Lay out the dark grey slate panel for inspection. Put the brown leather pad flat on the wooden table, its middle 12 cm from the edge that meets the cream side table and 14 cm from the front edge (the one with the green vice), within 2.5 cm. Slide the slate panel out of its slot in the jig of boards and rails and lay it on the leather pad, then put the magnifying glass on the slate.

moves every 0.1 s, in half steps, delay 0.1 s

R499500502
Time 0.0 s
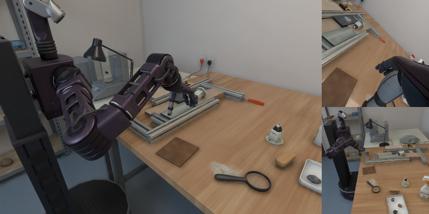C527 R512577398500600500574500567080t513490603i518589604m503590605r489590602l476588586e454564340

R501522512498498501500e503510503
R506558527497496503500e509522508
R507582540495494506500e517530514
R509592545495492506500e519526515
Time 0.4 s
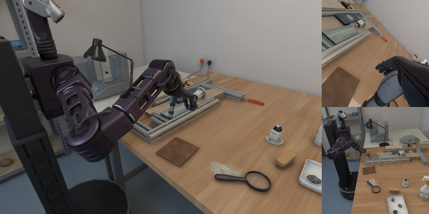C527 R513587402498600498572503569080t513490603i518589604m503590605r489590602l476588586e456567342

R509590545495492504500e519522515
R507592544495492504500e518514513
R507592544495492504500e523508516
R508592543495492504500e529506521
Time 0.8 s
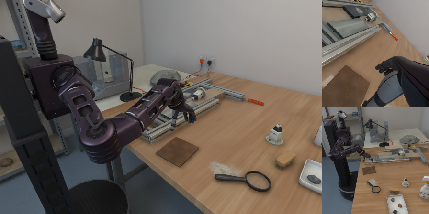C527 R515603410495600495568507573080t513490603i518589604m503590605r489590602l476588586e459570344

R508590543497492503500
R508590543497494503500
R505570532497496503500e536480525
R503534516
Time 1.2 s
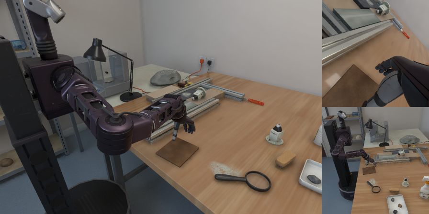C527 R516623419492599490564512576080t513490603i518589604m503590605r489590602l476588586e468567350

hold
hold
hold
hold
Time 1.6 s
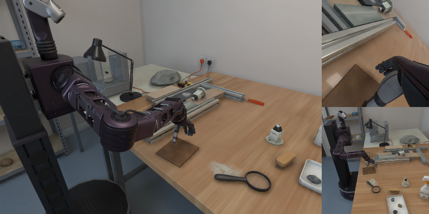C527 R517624419492599491564512576080t513490603i518589604m503590605r489590602l476588586e468567351

hold
R499498502
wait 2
R499502502
R498524501
R496544499
R490544488
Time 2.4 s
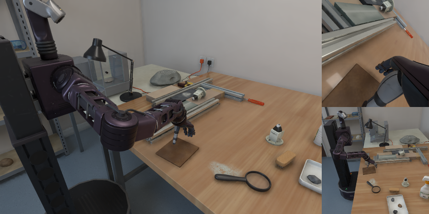C527 R516627419492599491564512576080t513490603i518589604m503590605r489590602l476588586e469567351

R482530480
R473514470
R467506464
R464502461
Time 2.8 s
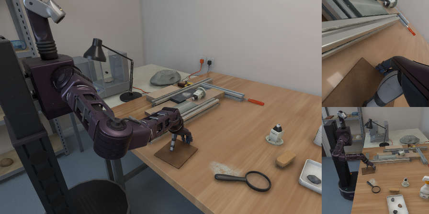C527 R512632413493599491564512576080t513490603i518590604m503590605r489590602l476588586e461573347

R464500461e437546477
R465500460e438542481
R466500462e439538484
R467498464e443536490
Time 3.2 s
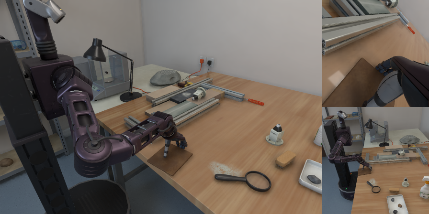C527 R506632406493599491564511576080t513490603i518590604m503590605r489590602l476588586e452580343

R472494469e452526491
R482484480e471510494
R492476494
R498482501
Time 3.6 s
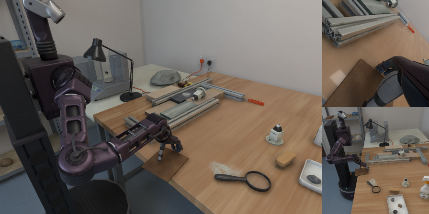C527 R501630400493599491564512576080t513490603i518589604m503590605r489590602l476588586e441585341

R501492502
hold
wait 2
R499494502e502492499
R499482502e502482499
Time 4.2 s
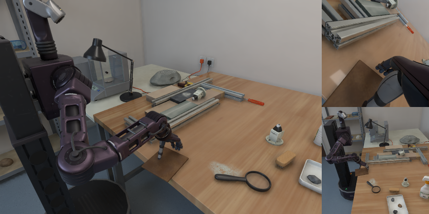C527 R501629400492599491564512576080t513490603i518589604m503590605r489590602l476588586e442584341

R499468502e501472502
R501456502e501460502
R501448502e502452499
R501448502e502454499
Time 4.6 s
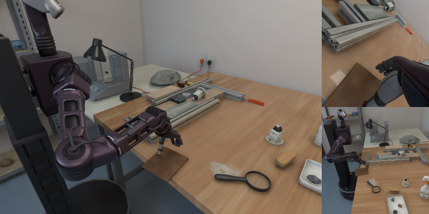C527 R501621400492599491564512576080t513490603i518589604m503590605r489590602l476588586e442577341

R499454502e500458500
R499456502e500458500
R499460502e500460500
R499462502e500460500
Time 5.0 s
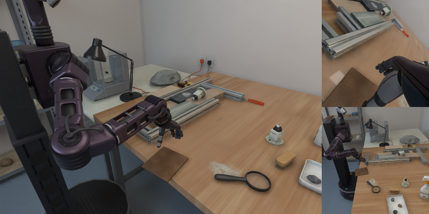C527 R501613400492599491564512576080t513490603i518589604m503590605r489590602l476588586e442570341

R499460502e500460500
R501460502e500460500
R501458502e500460500
R501462502e500460500
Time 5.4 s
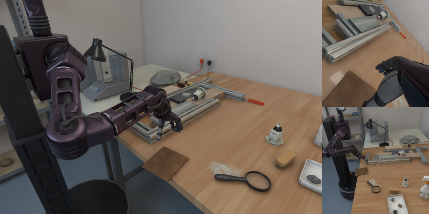C527 R501604400492599491564512576080t513490603i518589604m503590605r489590602l476588586e442560341

R499460502e500460500
R499462502e500460500
R499460502e500460500
R499460502e500460500
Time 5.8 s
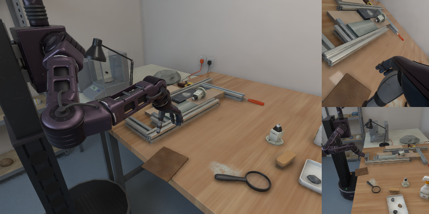C527 R501596400492599491564512576080t513490603i518589604m503590605r489590602l476588586e442552341

R501460502e500462500
R501464502e498462501
R499476502e498466501
R499488502
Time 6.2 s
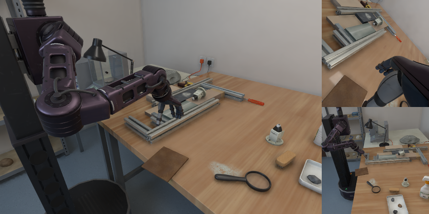C527 R501589400492599491564512576080t513490603i518589604m503590605r489590602l476588586e442546341

hold
hold
hold
hold
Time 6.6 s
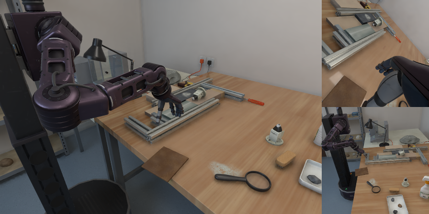C527 R501587400492599491564512576080t513490603i518589604m503590605r489590602l476588586e442544341

R510540491474488491500t500511501i500488501m500488500r500488500l500491504e515504508
R519578480451476481500e527510515
R524590474440468474500t500512501i500487501m500488500r500489500l500492504
R523582472440464472500t500511500i500490500m500489500r500489500l501492503
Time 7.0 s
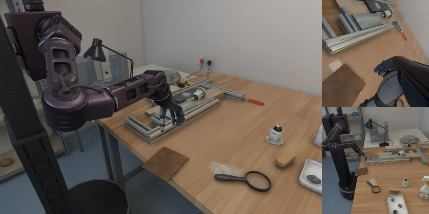C527 R504600396506593465556526579065t513500605i518577605m503578605r489579602l476580590e446545343

R520568469442462471500t500509500i500496500m500497500r500494500l501494502
R516556470444460471500t500504500i500498500m500496500l500494501
R514542471448458471500t500508500i500497500m500497500r500498500l500497500
R514532471450454471500t501522497i500488499m500492499r500498500
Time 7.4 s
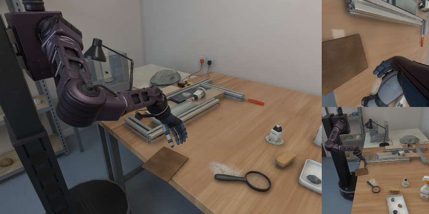C527 R509611389536569438541548578051t513508605i518572606m503572605r489572602l477572592e452544346

R513524473452452470500t500506500i500497500m500498500
R510516476452450472500t500495500i500501500
R506510479455448474500
R503506482455448474500i500503500
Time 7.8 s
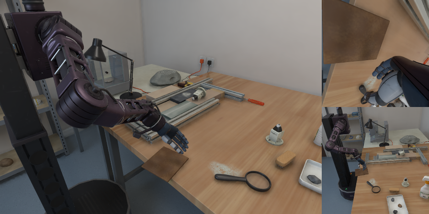C527 R513614384566541437528564571042t513514605i518568606m503570605r490571602l477572592e452545346

R500504485457446475500
R497500488458444477500e502478491
R491498490458442479500e505470490
R485496492461440480500e501472489
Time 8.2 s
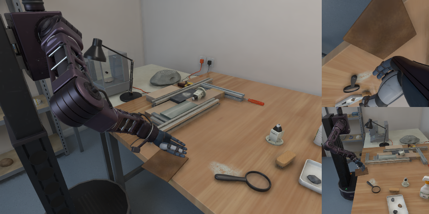C527 R513614381591512460515580558048t513509605i518570606m503570605r490571602l477572592e450543344

R479498494463440481500e499472488
R475498493464440483500
R469498492463438486500
R462498492463436488500
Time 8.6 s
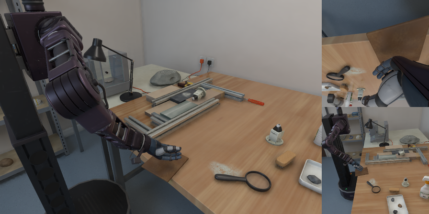C527 R508613380600493506504593537048t513509605i518570606m503570605r490571602l477572592e451535342

R455500490464434492500
R450502487465434495500
R447502482468436497500
R443506477468436499500
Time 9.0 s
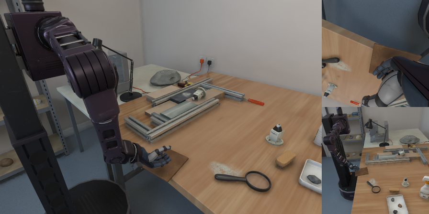C527 R499613379588496547497599516048t513509605i518570606m503570605r490571602l477572592e461527345

R437514470470438503500
R437526468471440506500e507496508
R445544470477452507500e486518496
R458564477483464505500
